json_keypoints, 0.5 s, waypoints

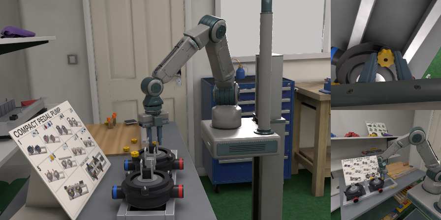R 421 328 974, 0 0 -100, -92 -39 0, 29. Base. Camera 434 1627 1399, -5 -97 -22, -100 6 -4
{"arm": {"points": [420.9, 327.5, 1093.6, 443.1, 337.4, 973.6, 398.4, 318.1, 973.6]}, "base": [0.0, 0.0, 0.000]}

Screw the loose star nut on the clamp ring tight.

{"arm": {"points": [420.3, 326.7, 1093.4, 447.6, 336.5, 973.5, 392.9, 317.6, 973.4]}, "base": [-0.1, 0.0, 0.000]}
